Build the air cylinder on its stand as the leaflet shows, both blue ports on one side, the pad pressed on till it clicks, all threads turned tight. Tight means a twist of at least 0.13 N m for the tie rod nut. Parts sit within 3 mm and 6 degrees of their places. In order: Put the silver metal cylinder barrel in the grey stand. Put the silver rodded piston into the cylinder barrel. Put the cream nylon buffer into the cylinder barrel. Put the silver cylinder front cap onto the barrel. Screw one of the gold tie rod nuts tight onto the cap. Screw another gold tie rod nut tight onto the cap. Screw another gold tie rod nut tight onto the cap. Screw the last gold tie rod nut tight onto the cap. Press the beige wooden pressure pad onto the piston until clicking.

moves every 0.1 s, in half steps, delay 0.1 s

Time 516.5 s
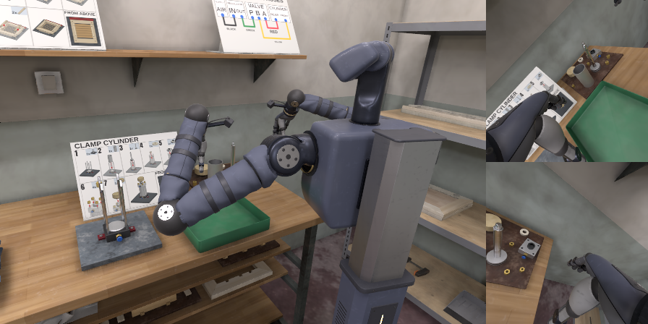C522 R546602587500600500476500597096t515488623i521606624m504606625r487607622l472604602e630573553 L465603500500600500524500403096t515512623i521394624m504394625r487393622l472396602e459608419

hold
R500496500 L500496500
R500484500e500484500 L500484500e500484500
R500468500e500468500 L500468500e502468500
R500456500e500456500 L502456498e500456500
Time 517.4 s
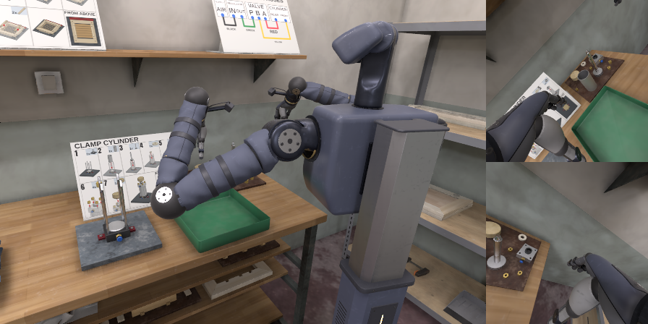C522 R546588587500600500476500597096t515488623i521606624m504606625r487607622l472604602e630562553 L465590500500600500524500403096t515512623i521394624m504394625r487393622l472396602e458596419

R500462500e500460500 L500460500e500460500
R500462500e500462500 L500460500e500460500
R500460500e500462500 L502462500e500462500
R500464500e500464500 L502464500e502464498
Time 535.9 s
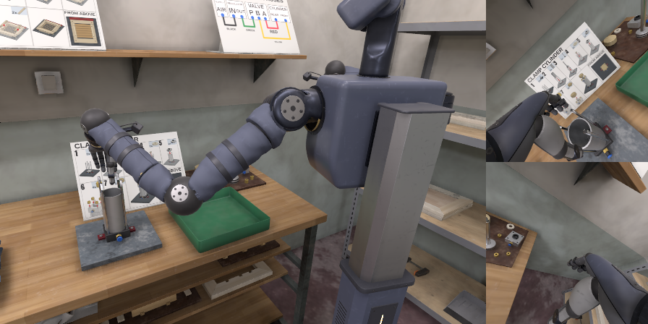C522 R579572572500600500482500598096t515488623i521606624m504606625r487607622l472604602e661547550 L401600471500600500536500407080t515501625i521405626m504406626r488407622l473408608e468590413

L560460575500508500500l500499500
L566476583500508498500
L568482585500506498500l500498500
L568488583500506500500l500498499
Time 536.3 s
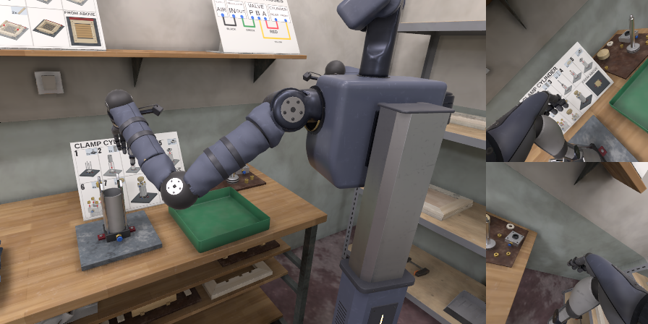C522 R579572572500600500482500598096t515488623i521606624m504606625r487607622l472604602e661547550 L414592487500600500530500405080t515501625i521406626m504405626r488406622l472406608e465588417

L568490583502508500500e485488517
L566492585502508500500
L568494585500508500500
L568494585502506498500
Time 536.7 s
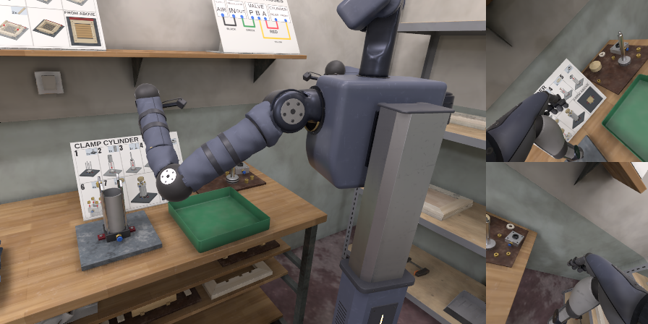C522 R579572572500600500482500598096t515488623i521606624m504606625r487607622l472604602e661547550 L429590506500600500525500403080t515501625i521406626m504405626r488406622l473407608e462585421

L568496587502506498500
L568496587502508500500
L568496585502508500500
L568498585502508500500e483480565
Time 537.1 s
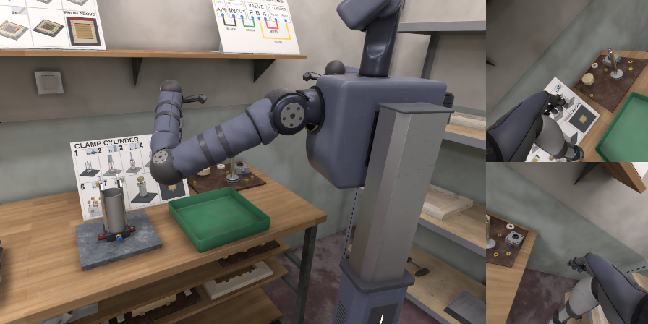C522 R579572572500600500482500598096t515488623i521606624m504606625r487607622l472604602e661547550 L444589525500600500520500402080t515501625i521406626m504405626r488406622l473407608e456578430

L566500587502506500500e494500580
L566502587502506498500e508516592
L568502587502508498500e519526599
L570500587502508500500
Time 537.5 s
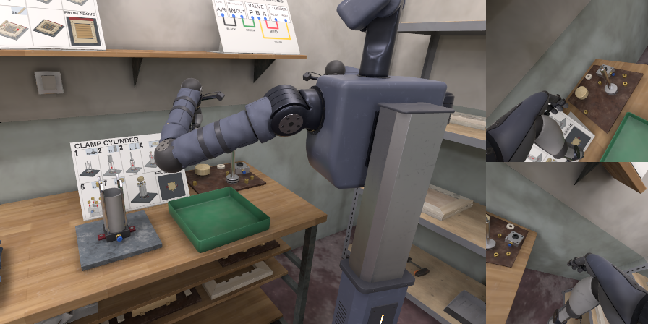C522 R579572572500600500482500598096t515488623i521606624m504606625r487607622l472604602e661547550 L459590544500600500515500401080t515501625i521406626m504405626r488406622l473407608e454577446

L570502587502508500500
L568504585500508500500
L568508585500506500500
L566510583502506500500
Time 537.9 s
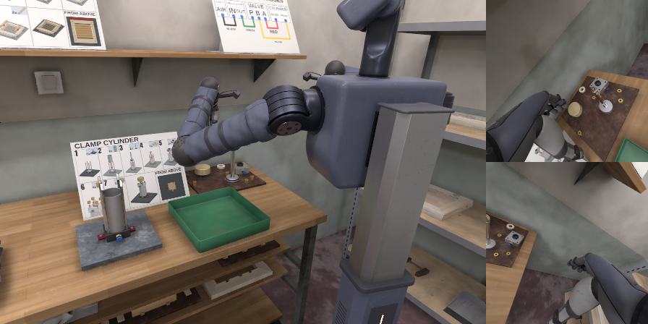C522 R579572572500600500482500598096t515488623i521606624m504606625r487607622l472604602e661547550 L474590563500600499509499400080t515501625i521406626m504405626r488406622l473407608e461581469

L564514579502508500500
L559518571502506502500
L549520560502504502500
L538522546502504500500
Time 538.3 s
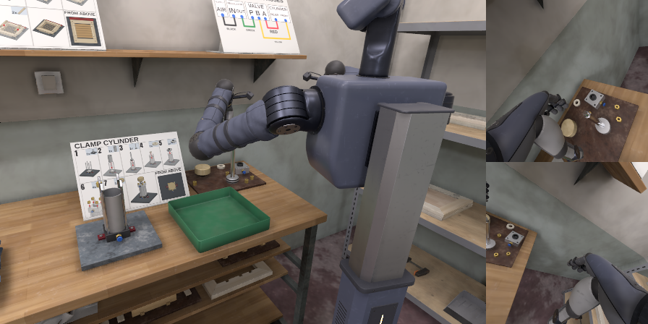C522 R579572572500600500482500598096t515488623i521606624m504606625r487607622l472604602e661547550 L488594580500600500504500400080t515501625i521406626m504405626r488406622l473407608e471582486

L527526531
L513524517
L506518508
hold
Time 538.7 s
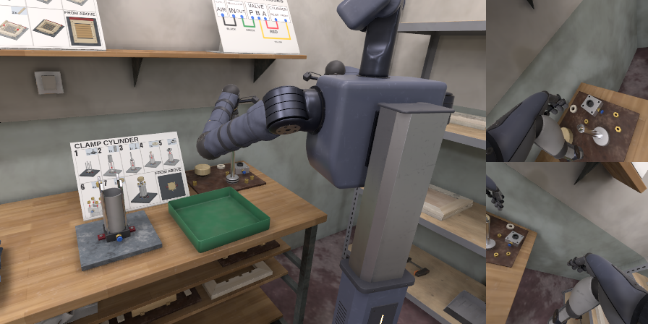C522 R579572572500600500482500598096t515488623i521606624m504606625r487607622l472604602e661547550 L492599586500600500502500400080t515501625i521406626m504405626r488406622l473407608e476583491

hold
hold
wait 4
L498500498
hold
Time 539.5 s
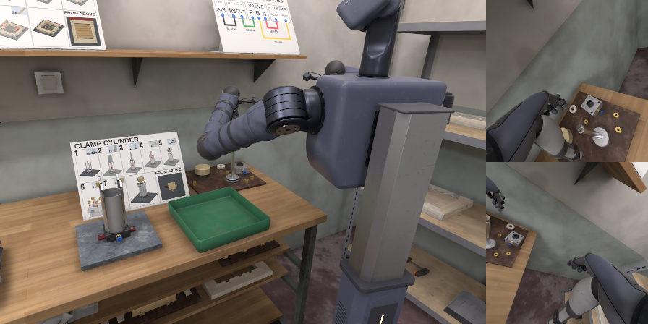C522 R579572572500600500482500598096t515488623i521606624m504606625r487607622l472604602e661547550 L492600586500600500503500400080t515501625i521406626m504405626r488406622l473407608e476584491

L500500500
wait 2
L500516500t500497500i500502500m500504500r500504500l500505501
L500532500t500489500i500509500m500512500r500512500l500513501
L500548500i500509500m500512500r500512500l499512501
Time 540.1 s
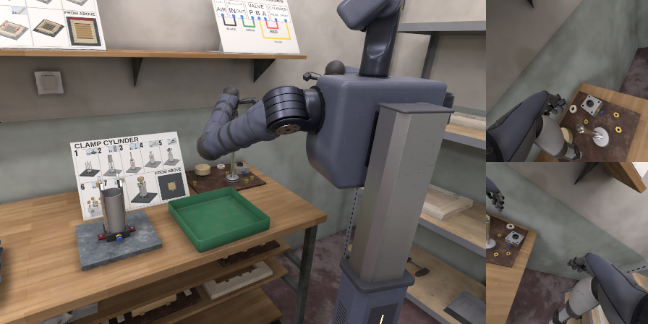C522 R579572572500600500482500598096t515488623i521606624m504606625r487607622l472604602e661547550 L492601587500600500503500400079t515500625i521407626m504406626r488406622l473409609e476584490

L500554500t500490500i500509500m500512500r500512500l499508499
L500550500t500490500i500509500m500512500r500512500l499508499
L500538500t500491500i500509500m500512500r500512500l500504500
L500526498t500491500i500512500m500506500r500505500l500505500
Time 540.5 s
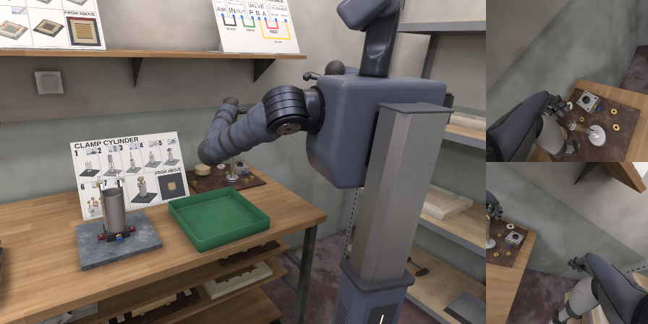C522 R579572572500600500482500598096t515488623i521606624m504606625r487607622l472604602e661547550 L492612587500600500503500400052t515487625i521419626m504422626r488422622l472424609e478588488

L502516498t500492500i500507500m500504500r500503500
L500508500t500496500i500505500l500502500
Lt500499499i500503499
Lt500498500i500501500r500501500
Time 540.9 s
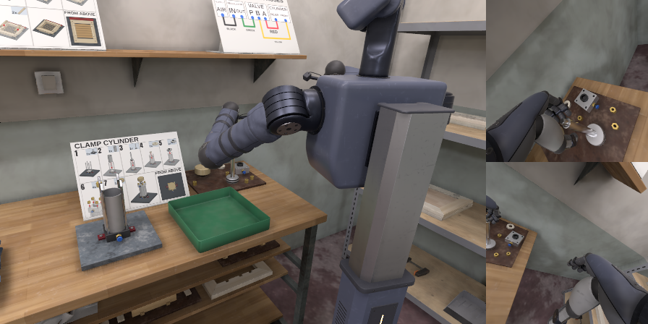C522 R579572572500600500482500598096t515488623i521606624m504606625r487607622l472604602e661547550 L492616587500600500503500400033t515478625i521429626m504430626r488429622l472428609e478590487

Lt500498500
Lt500496500i500505500m500505500r500504500l500504500
Lt500495500i500507500m500506500r500505500l500505500
Lt500495500i500507500m500506500r500505500l500505500
Lt500495500i500507500m500506500r500505500l500506500
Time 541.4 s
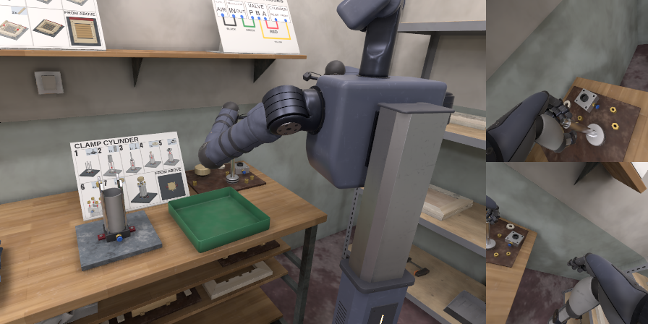C522 R579572572500600500482500598096t515488623i521606624m504606625r487607622l472604602e661547550 L492616587500600500503500400023t515473624i521436626m504435626r488434622l472432609e478590487

Lt500495500i500507500m500506500r500505500l500506500
Lt500495500i500502499m500506499r500505500l501506500
Lt500501500m500506500r500505500l501506500
Lm500506500r500505500l500506500
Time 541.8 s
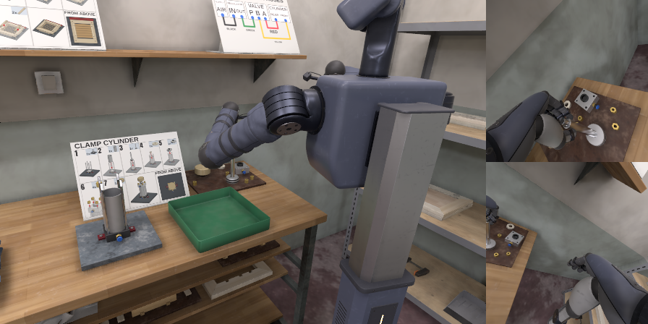C522 R579572572500600500482500598096t515488623i521606624m504606625r487607622l472604602e661547550 L492616587500600500503500400014t515470625i521439626m504442625r488440622l472440609e478590487

Lt500494499i500505499m500500499r500507500l500505500
Lt501485496i499508498m501500498
Lt502480494i499510497m501501498
Lt502483495m500504498
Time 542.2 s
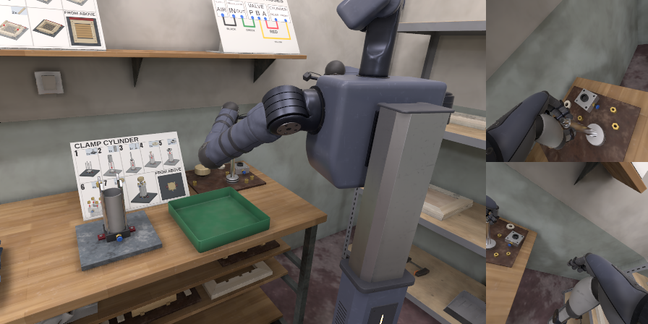C522 R579572572500600500482500598096t515488623i521606624m504606625r487607622l472604602e661547550 L492616587500600500503500400012t515468625i521439626m504443625r488447622l472445609e478590487

Lt502485495i500511496
Lt502484495m500505498
hold
hold
hold
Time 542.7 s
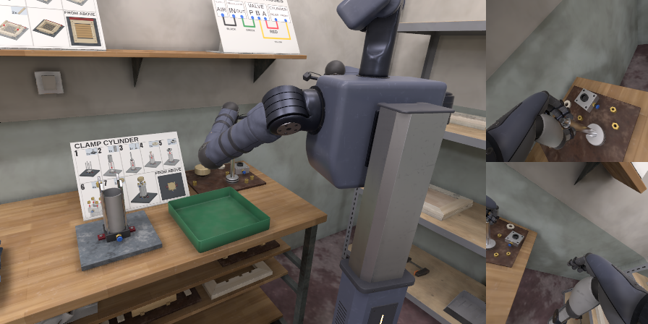C522 R579572572500600500482500598096t515488623i521606624m504606625r487607622l472604602e661547550 L492616586500600500503500400011t515467624i522439626m504444625r488448622l473445609e478590487

Lt502483494i498512496
L502498500t502482494
L500494500
L498488498t503482494i499513496
